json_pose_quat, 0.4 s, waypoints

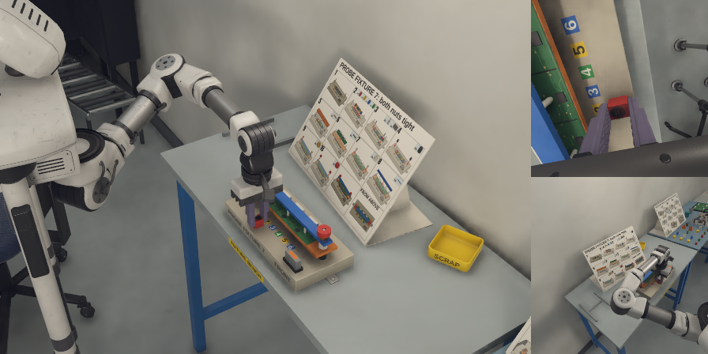R 605 -146 61, 0 0 -100, -99 -16 0, 23. Base. Camera 178 -1259 1097, 30 74 -61, 93 -37 0
{"arm": {"position": [0.605, -0.146, 0.061], "rotation": [0.001, 0.762, -0.648, 0.000], "gripper": 0.023}, "base": [0.000, 0.000, 0.000]}

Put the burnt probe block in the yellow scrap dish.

{"arm": {"position": [0.605, -0.146, 0.145], "rotation": [0.001, 0.762, -0.648, 0.001], "gripper": 0.000}}
